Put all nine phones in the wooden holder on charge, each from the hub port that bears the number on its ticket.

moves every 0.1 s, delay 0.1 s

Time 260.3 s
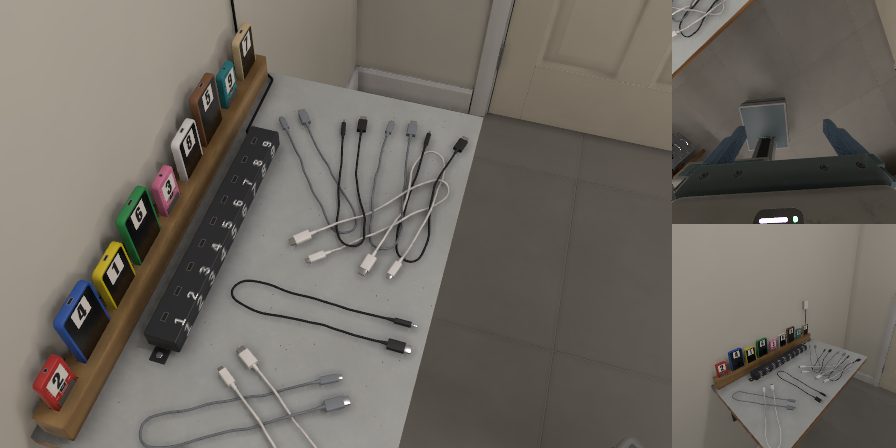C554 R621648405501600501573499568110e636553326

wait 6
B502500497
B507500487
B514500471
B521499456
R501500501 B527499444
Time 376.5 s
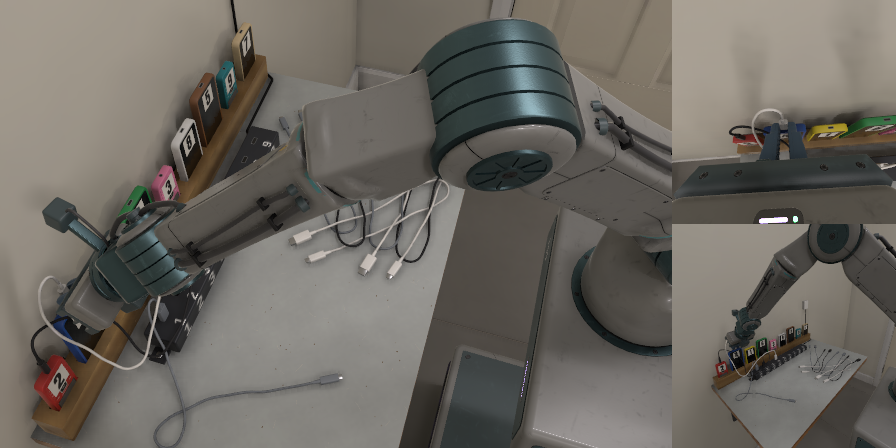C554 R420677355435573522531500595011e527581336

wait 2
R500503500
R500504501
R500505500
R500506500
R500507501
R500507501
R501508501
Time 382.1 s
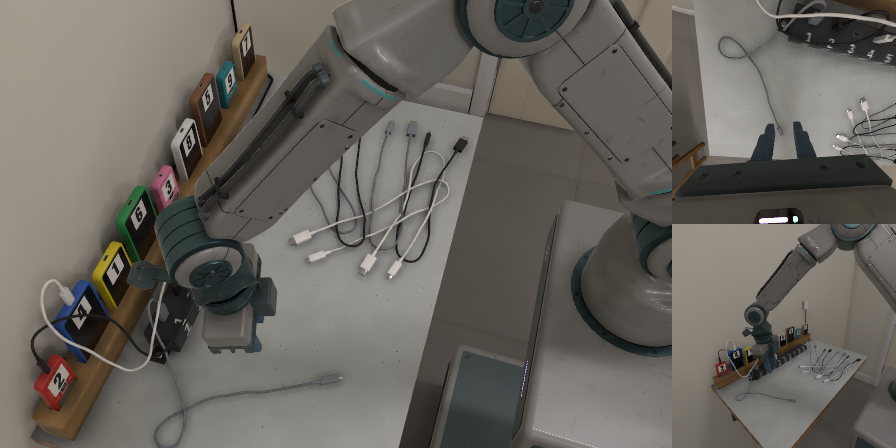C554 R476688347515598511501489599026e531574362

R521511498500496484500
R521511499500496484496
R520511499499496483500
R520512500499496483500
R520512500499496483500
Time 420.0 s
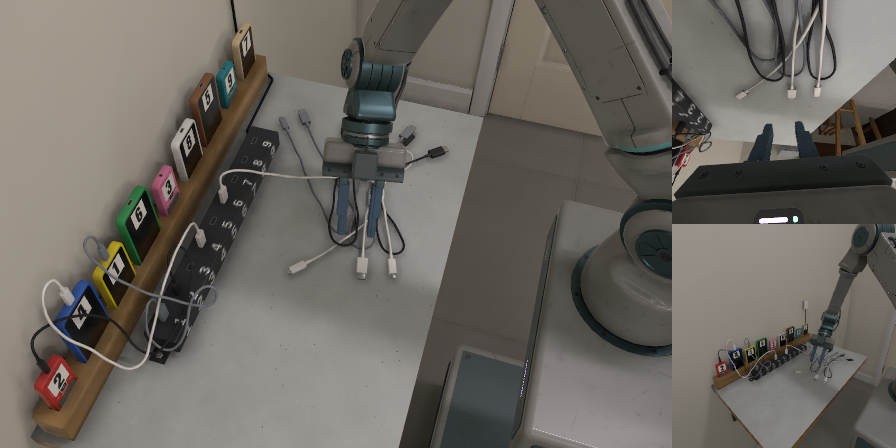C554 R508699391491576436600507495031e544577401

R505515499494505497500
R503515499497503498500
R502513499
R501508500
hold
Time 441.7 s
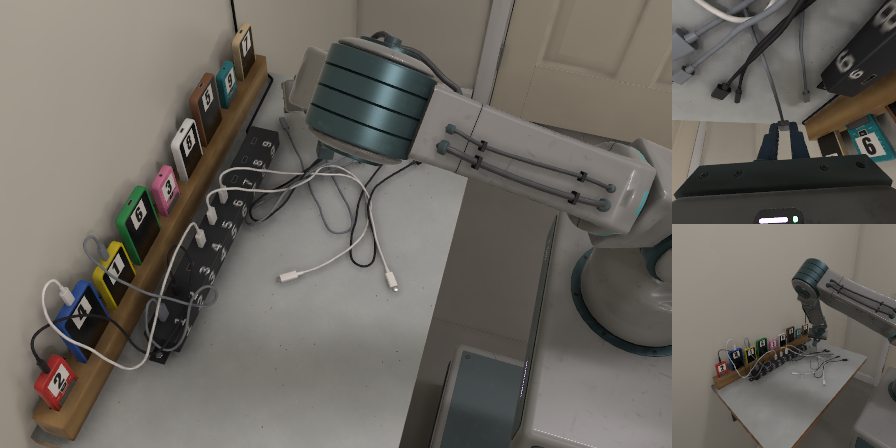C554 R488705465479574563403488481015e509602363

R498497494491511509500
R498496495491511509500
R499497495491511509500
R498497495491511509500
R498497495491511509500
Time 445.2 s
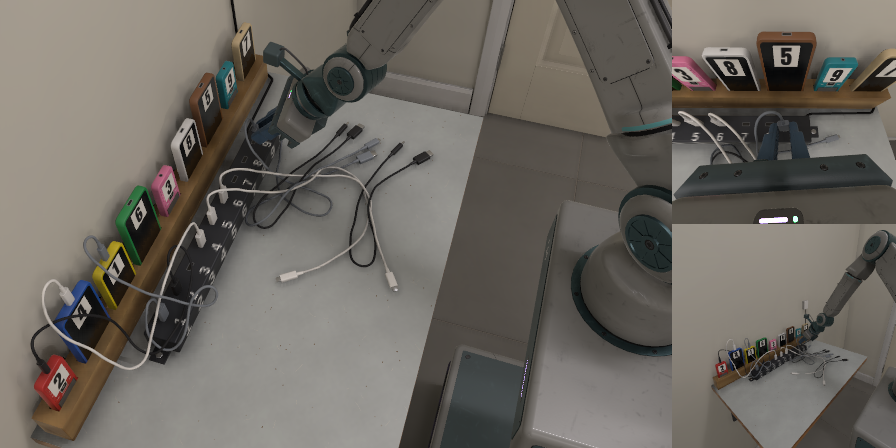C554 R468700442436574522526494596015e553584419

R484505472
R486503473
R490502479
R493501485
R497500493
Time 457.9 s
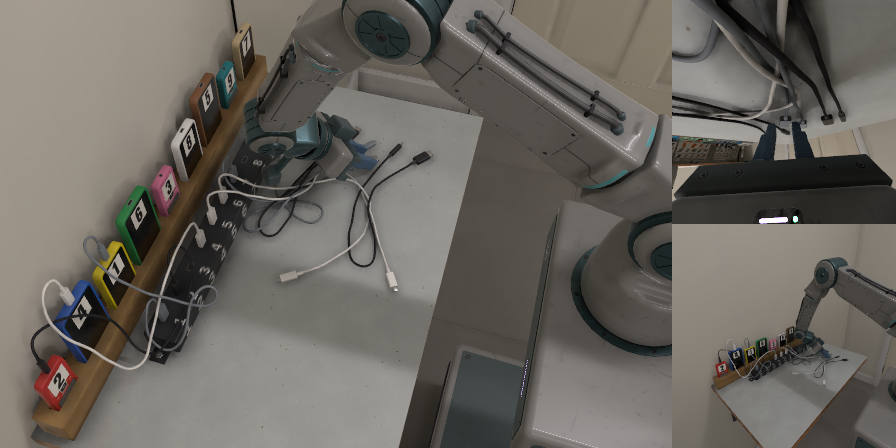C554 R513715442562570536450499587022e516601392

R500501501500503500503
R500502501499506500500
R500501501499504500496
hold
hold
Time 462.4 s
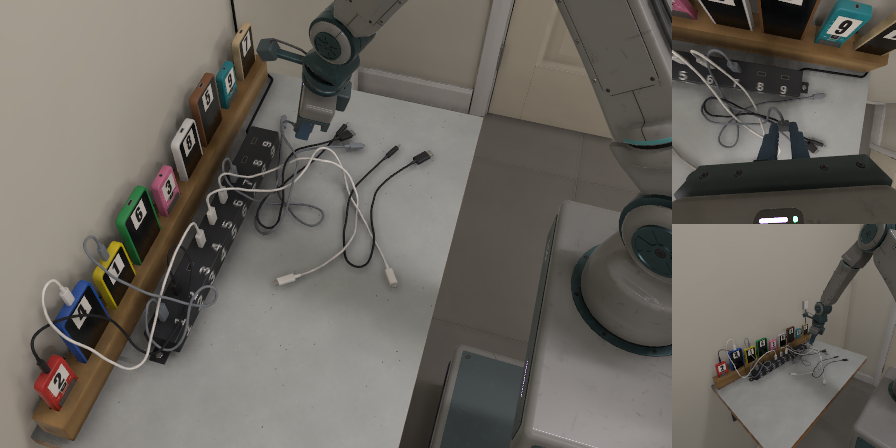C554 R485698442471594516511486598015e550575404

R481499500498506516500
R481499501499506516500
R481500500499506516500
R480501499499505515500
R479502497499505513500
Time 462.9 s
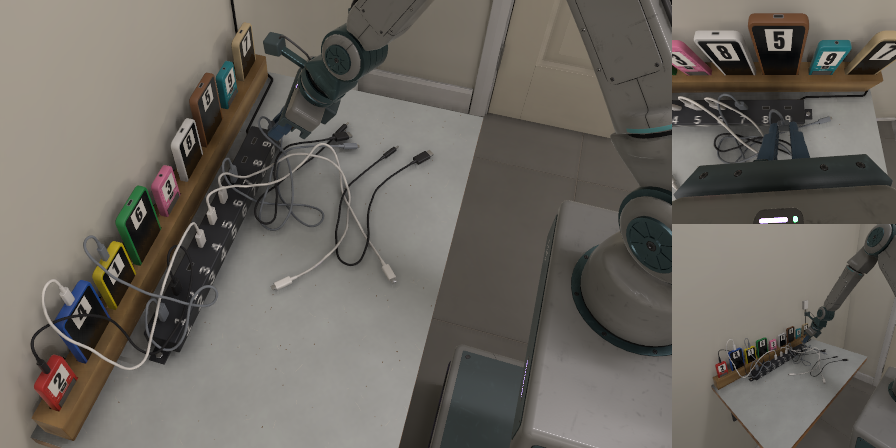C554 R475698442447582519525494597015e555579414

R478506492499503509500
R479510488500501504500
R485510489
R490507492500500501500
R496504496
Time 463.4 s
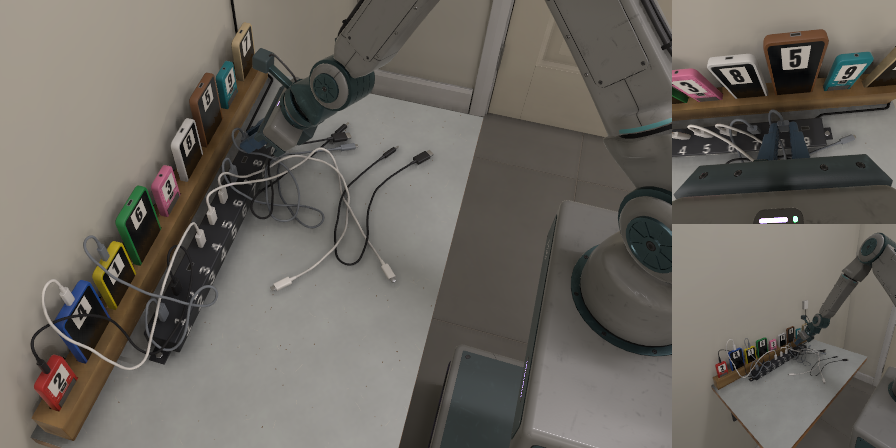C554 R464702438437575521531499595015e550585418

hold
hold
hold
R500501500
R500503500
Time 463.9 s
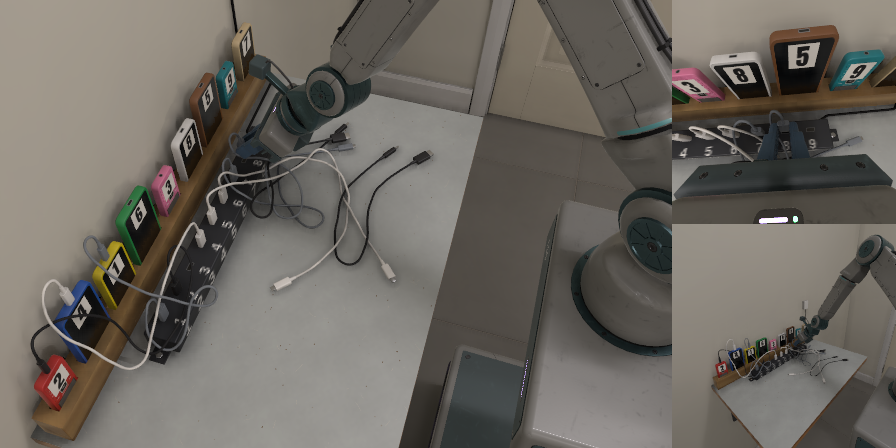C554 R463703437436574521530499595015e549586418

R501503500
R501503500
R501503500
R500503500
R499503500
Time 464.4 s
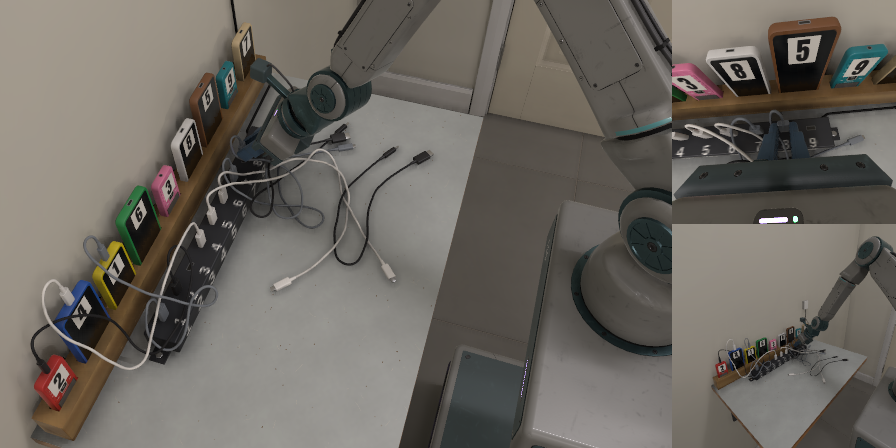C554 R464705437436574521530499595015e548587419

R499503500
R500503500
R501503500
hold
hold
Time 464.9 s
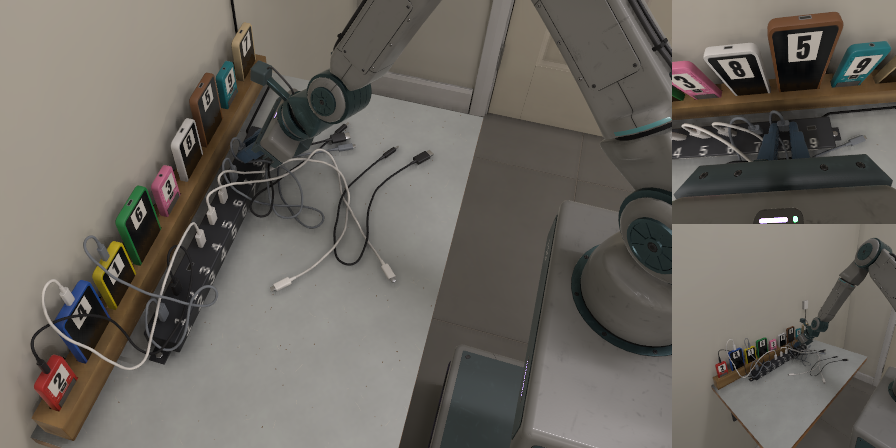C554 R463706437436574521530499595015e548588419

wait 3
R500503500
R500504500
R500505500
R501506500
R501506500
R500507500
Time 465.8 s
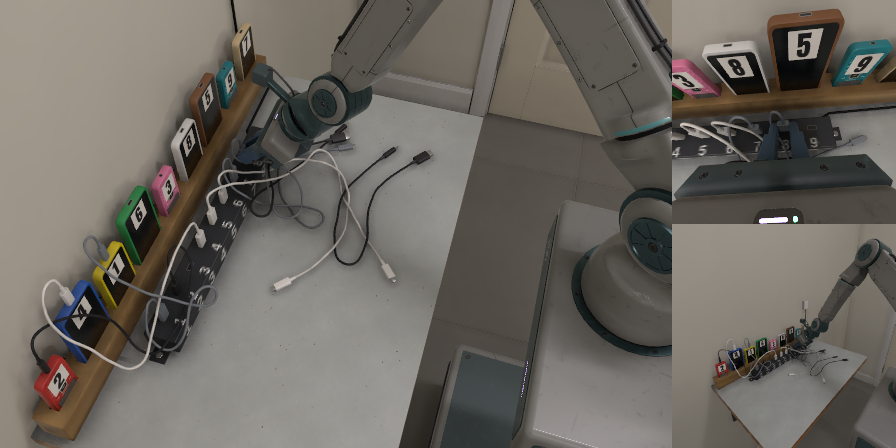C554 R463706437436573521530499595015e547589420

R500508500
R500509500
hold
R500507500
hold
hold
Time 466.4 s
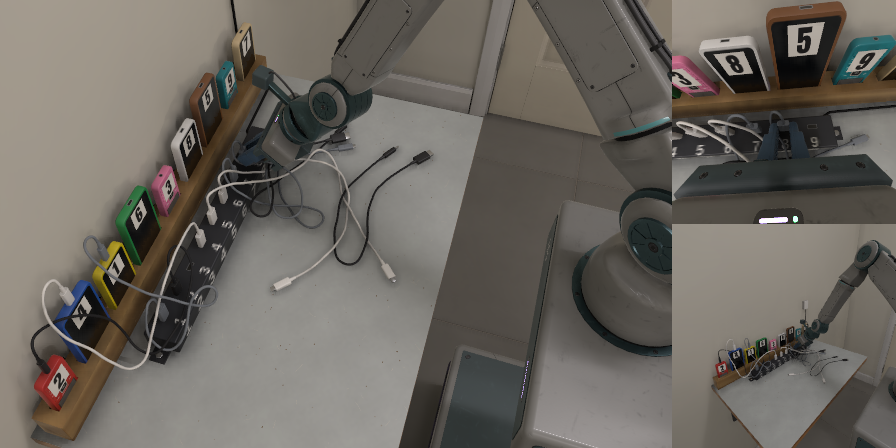C554 R463708437435573522530499595015e547590420

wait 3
R500505500
R500502500
R500501500
R500500500
hold
hold
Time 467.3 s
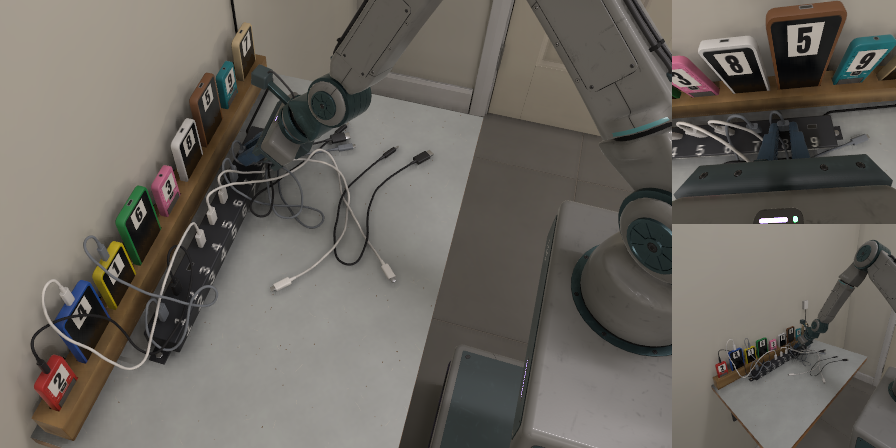C554 R463708437436574521530499595015e547590420

hold
hold
hold
R500499500
R500498500
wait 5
R500499500
R500499501501500500514
R500500501501500500510
R500500500
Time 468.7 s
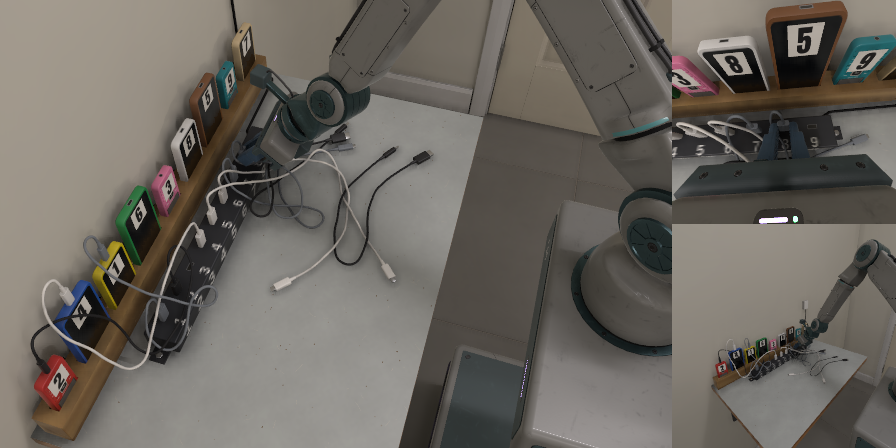C554 R463707437437575521530499595019e547589419

hold
hold
hold
hold
R506495498500500500505
R512489497500500500504
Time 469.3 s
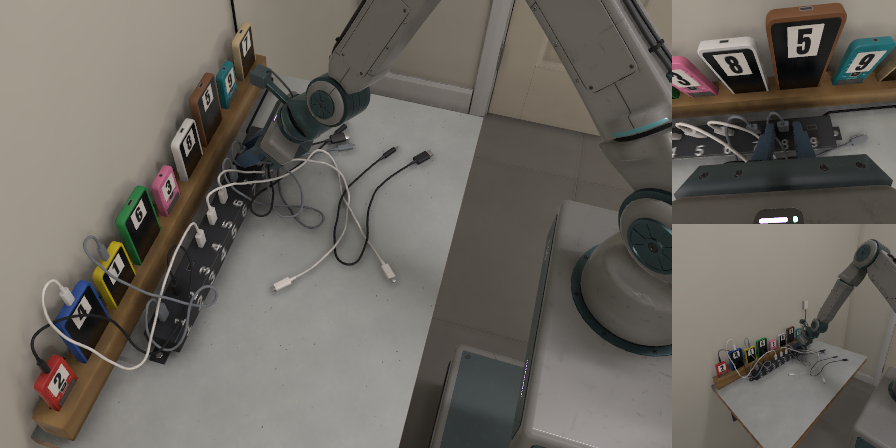C554 R464707437437574522530498595025e546589419

R519483495
R524480495500500499500
R527478497500499497500
R527477499500498496500
R527476501500498495500
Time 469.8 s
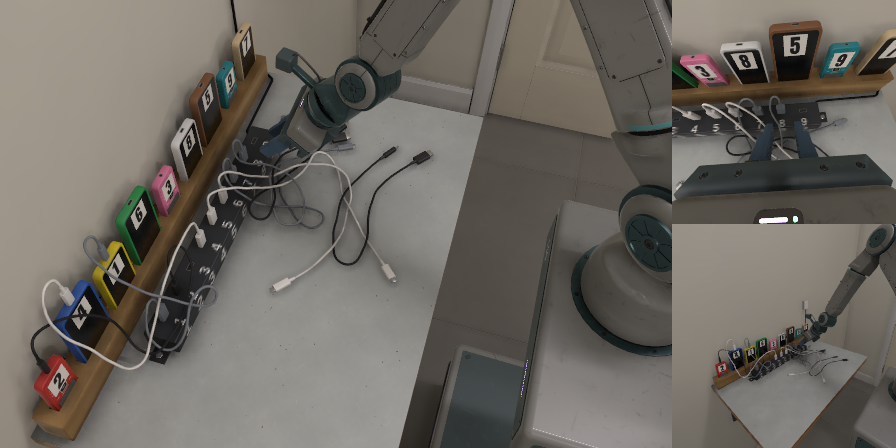C554 R475697435438576521529497596029e556579415

R527476502500498495500
R524479501501498495500
R520483501501498496500
R514488501500498497500
R510492501500499498500
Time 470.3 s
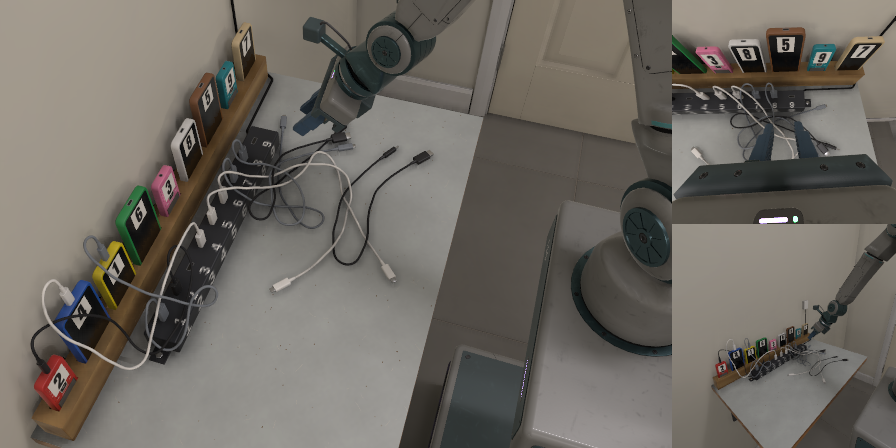C554 R488686435444580520526494596029e569568408

hold
R501499500
hold
hold
R500502501500499496500
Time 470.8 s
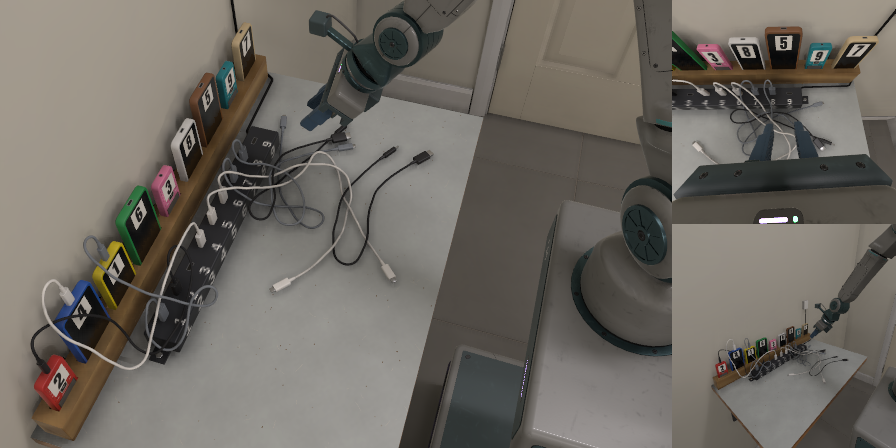C554 R490684436445581520525494597029e572566407

R502504503500497493500
R503505505500496489500
R506506507500496486500
R505507507500495485500
R506507507500495484500
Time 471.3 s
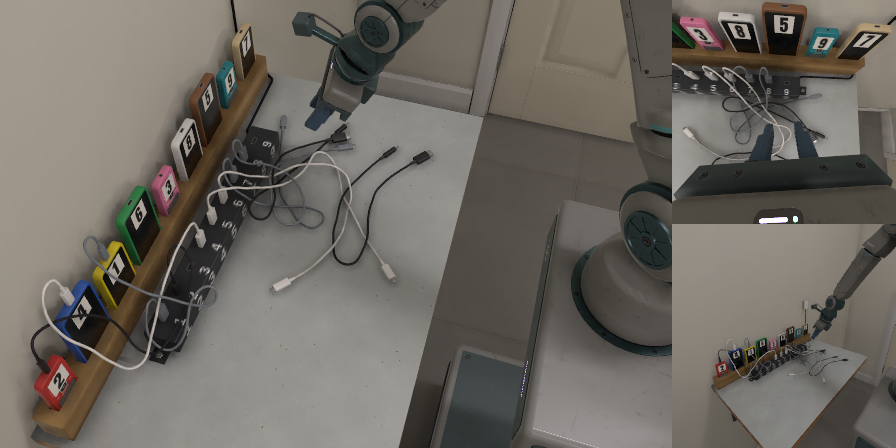C554 R492687438459590517517490598029e567566404

R506506508500495484500
R506506508500495485500
R506506509500495485500e480508497
R506505509500494484500
R505505507500494484500
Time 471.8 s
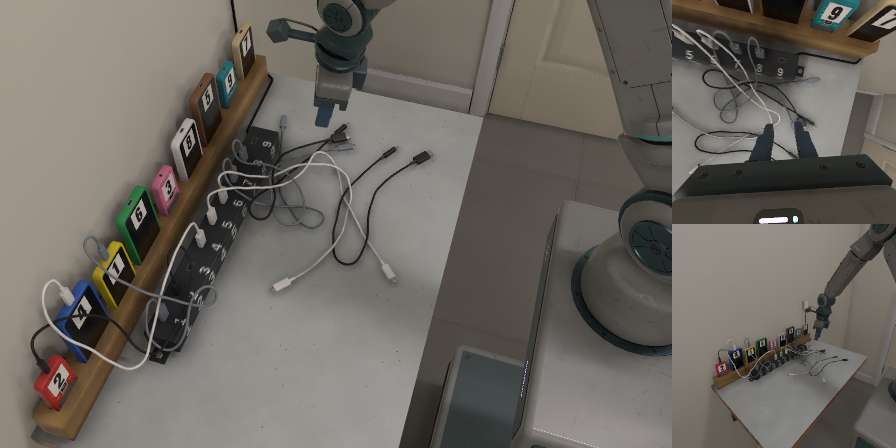C554 R495690443485598513504487599029e557569402

R506505508501495484500
R506505509501495485500
R506505509500495485500
R507505509500495484500
R506505509500495484500
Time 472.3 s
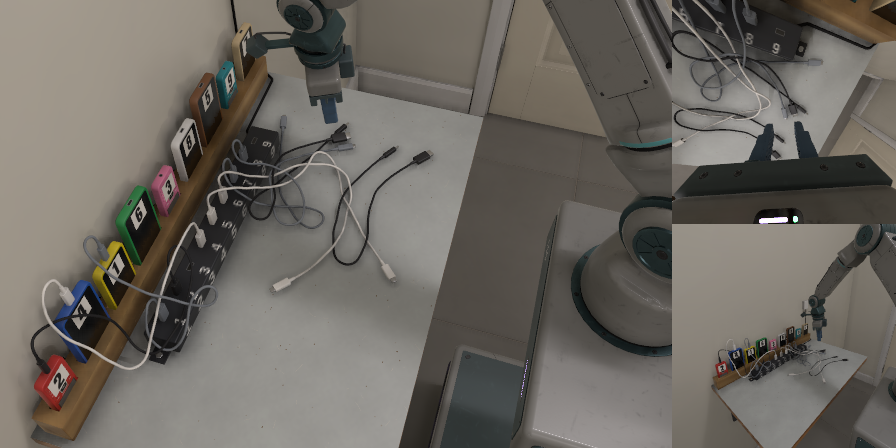C554 R498693447513598513490488599029e546576403

R505505508500494485500
R505506509500494485500
R503508508500495484500
R501510507501495484500
R500511506501495485500
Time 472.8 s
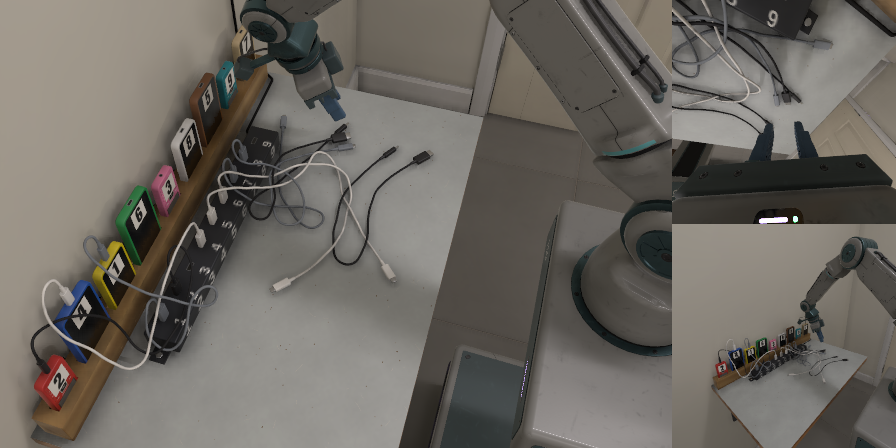C554 R500696452540590516477493597029e536587405

R501512506500495486500
R501514505500496489500
R500515503500497492500
R500513502500498495500
R501511501
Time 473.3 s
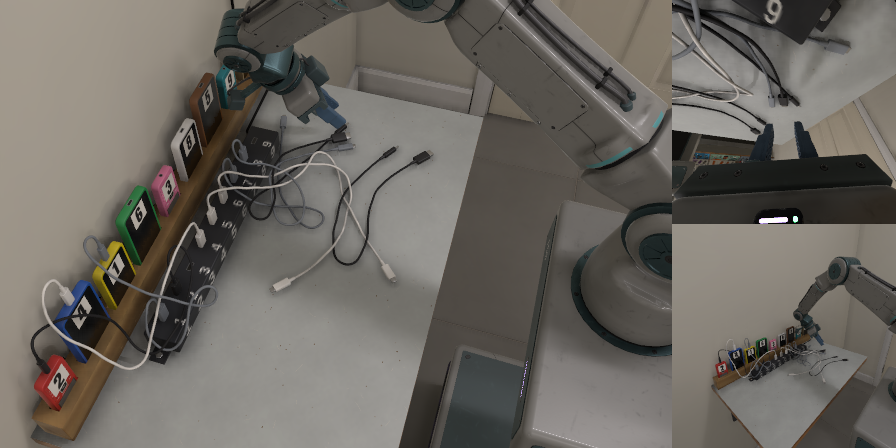C554 R500704454557580519469499595029e525600407

hold
hold
R500500500
hold
R500500500501500499500
R500502500503500500500
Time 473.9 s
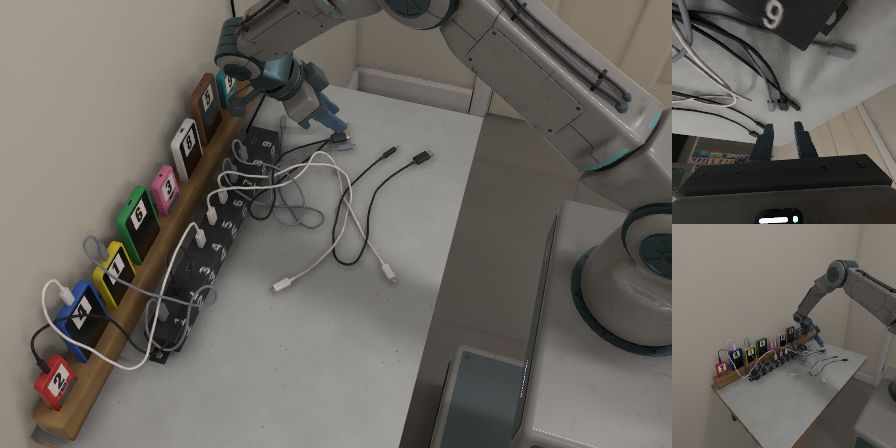C554 R500706455557580520469499595029e524603407

R499504499506500501500
R499506499509500501500
R499508499511500502500
R499509500513500502500
R499509500513500502500
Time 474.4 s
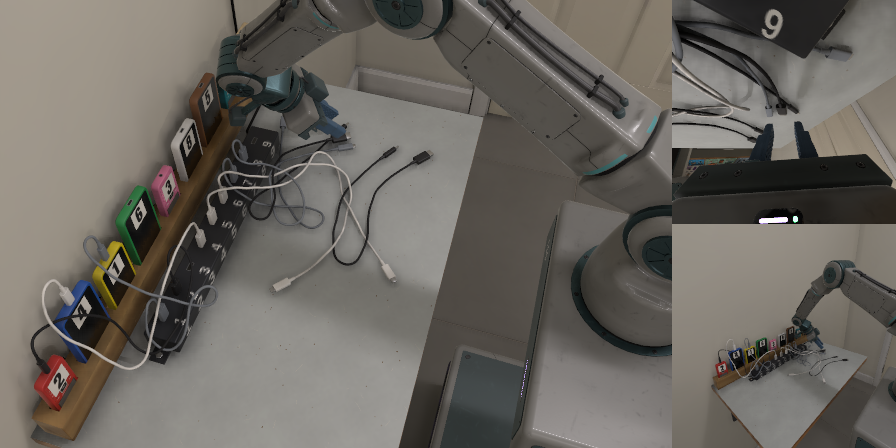C554 R500708454556577530469487594029e521603403

R499509500511500501500
R499509501508500501500
R499510501
R500510501501500500496
R501507500
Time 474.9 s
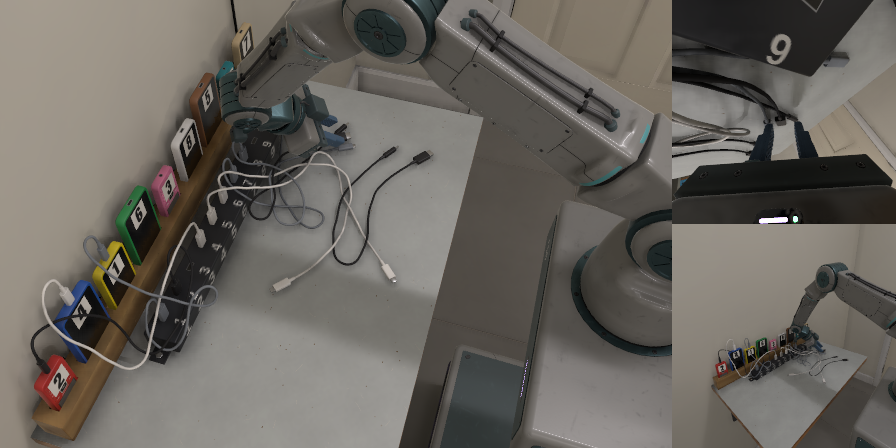C554 R500714454554572542470470590029e516605397

R504506498500500500494
R506505499
R506505501
R506505501
hold
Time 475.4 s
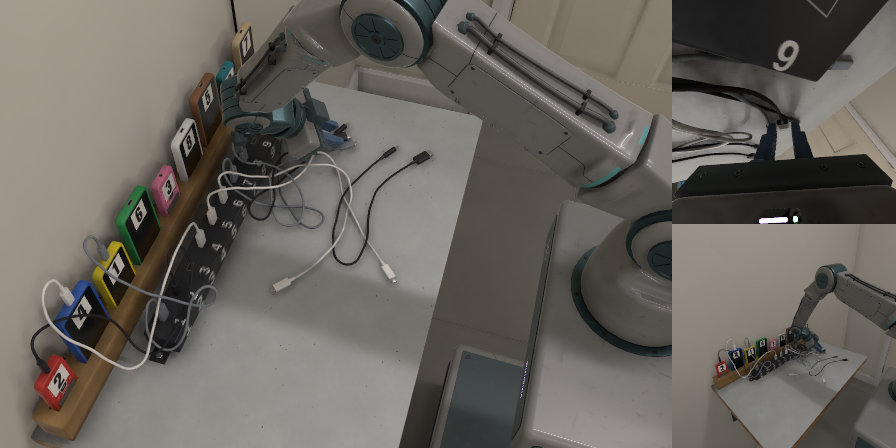C554 R500714454554572543470469590021e516606396

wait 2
R503504501
R502503500500500500508
R502502500
hold
R502502500
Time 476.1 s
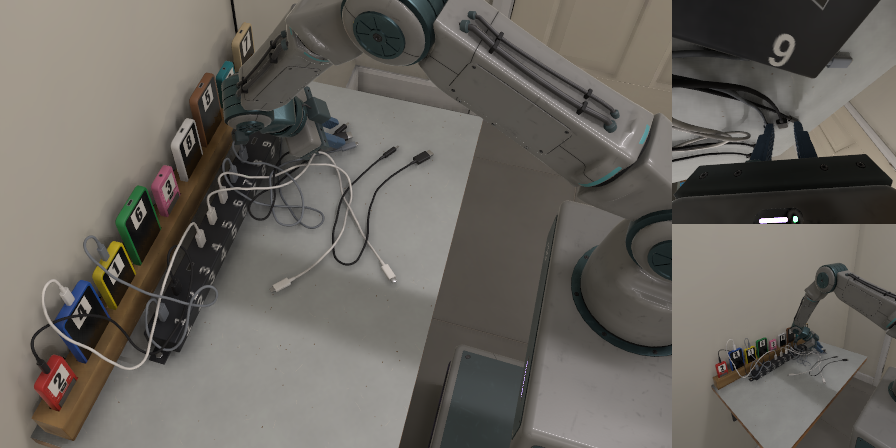C554 R500714454554572543470469590027e516605397

R502502500499500499508
hold
R502502499
R502502499500500500500
hold
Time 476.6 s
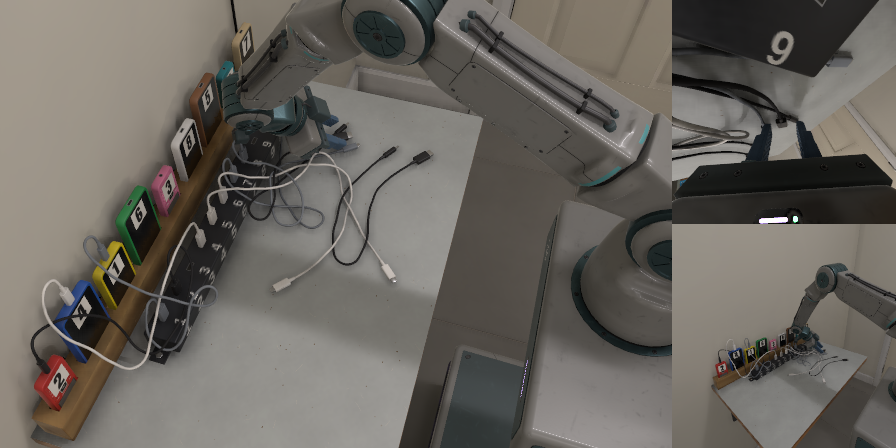C554 R500714455555572542470470590034e516606397

hold
R501501500
R500499500500500500489
R501499500
R501500500500500500497
R502502500
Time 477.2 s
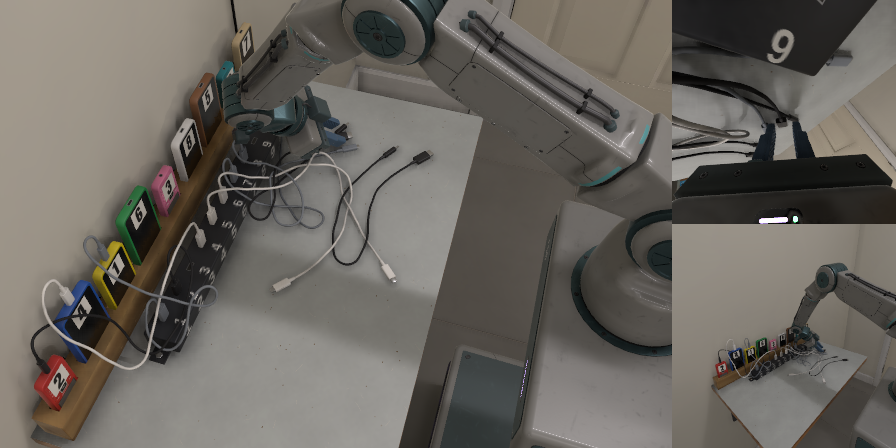C554 R500714455554572543470470590023e516605397

R503503500
R502503500
hold
R501501500
hold
hold
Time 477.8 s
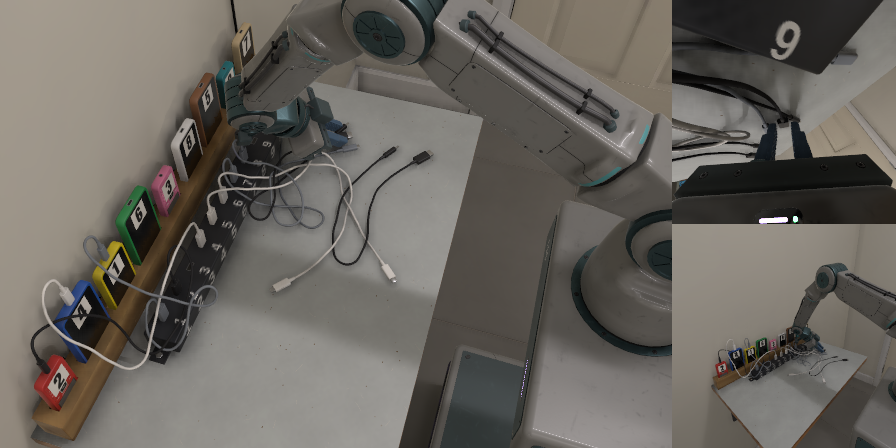C554 R501715455554572543470470590020e516605397

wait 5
R500501501500500500497
hold
R500502501
R500502501
R500502501
